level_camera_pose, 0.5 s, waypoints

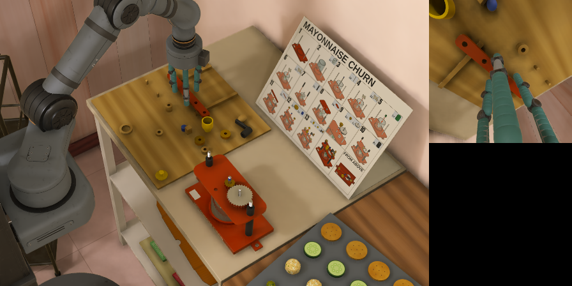R -79 1407 1357, 0 100 0, -83 0 -56, 58. Base. Camera 2265, 0 77 64, 100 0 0
R480852589500600500417500444058 B500500500

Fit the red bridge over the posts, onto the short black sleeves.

R480854589500600501417500444058
